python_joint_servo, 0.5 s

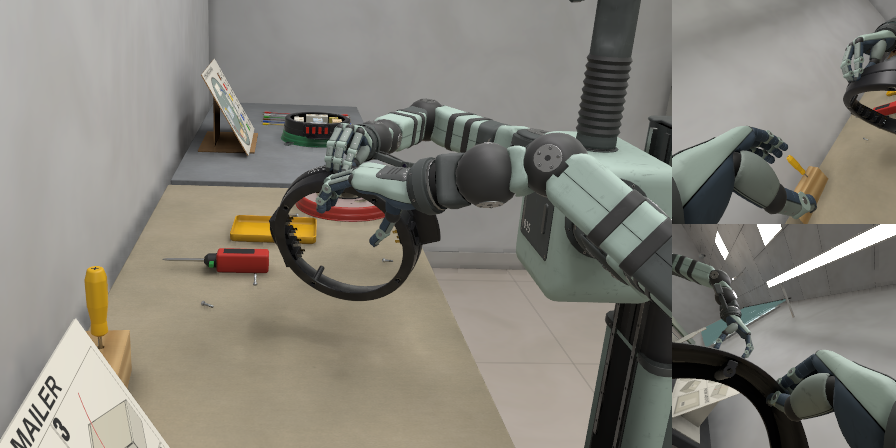R joints 97 60 87 127 -7 0 -89, 448 -2 311, 35 79 -50, 15 49 86, 0, tips 13 32 104, 18 41 105, 4 41 103, -10 38 101. L joints 131 88 87 131 49 -7 -56, 444 230 309, 38 -39 -84, -77 37 -52, 62, tips 12 -2 105, 18 -76 105, 4 -76 105, -11 -77 102. Torso joints 677. Base. Camera 516 1115 611, -5 -94 -33, -100 4 5
right.servo_j([1.689, 1.042, 1.513, 2.223, -0.119, -0.004, -1.553])
right.gripper.move(0.000)
right.move_thumb(0.013, 0.032, 0.104)
right.move_index(0.018, 0.041, 0.105)
right.move_middle(0.004, 0.041, 0.103)
right.move_ring(-0.010, 0.038, 0.101)
left.servo_j([2.291, 1.529, 1.514, 2.281, 0.858, -0.126, -0.985])
left.gripper.move(0.062)
left.move_thumb(0.012, -0.002, 0.105)
left.move_index(0.018, -0.076, 0.105)
left.move_middle(0.004, -0.076, 0.105)
left.move_ring(-0.011, -0.077, 0.102)
torso.move(0.677)
base.move(0.000, 0.000, 0.000)

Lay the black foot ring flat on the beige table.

right.servo_j([1.926, 0.969, 1.508, 2.250, 0.306, 0.251, -1.181])
right.move_thumb(0.013, 0.063, 0.086)
right.move_index(0.015, 0.020, 0.094)
right.move_middle(0.004, 0.037, 0.101)
right.move_ring(-0.010, 0.036, 0.100)
left.servo_j([2.391, 1.333, 1.530, 2.156, 1.304, -0.202, -0.912])
left.move_thumb(0.012, -0.003, 0.105)
left.move_index(0.018, -0.077, 0.106)
